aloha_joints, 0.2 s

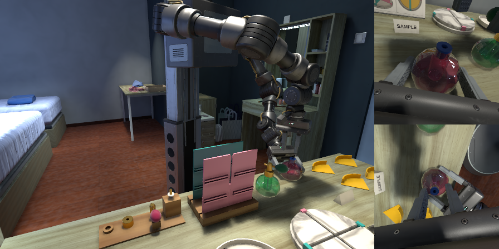R joints 77 -2 -115 70 -63 -4 72, 509 -24 134, 0 0 -100, -100 -4 0, 34. L joints 31 16 -99 64 31 -7 -127, 518 -2 34, 69 -62 -37, -67 -74 0, 84. Torso joints 897. Base. Camera 749 -831 462, -68 68 -29, 71 70 -1
[0.546, 0.272, -1.731, 1.118, 0.549, -0.125, -2.222, 0.76, 1.349, -0.036, -2.001, 1.226, -1.104, -0.073, 1.256, 0.31, 0.897, 0.000, 0.000, 0.000]

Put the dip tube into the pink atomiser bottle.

[0.548, 0.275, -1.730, 1.123, 0.549, -0.127, -2.221, 0.67, 1.418, 0.117, -1.988, 1.497, -1.127, -0.118, 1.322, 0.27, 0.895, 0.000, 0.000, 0.000]
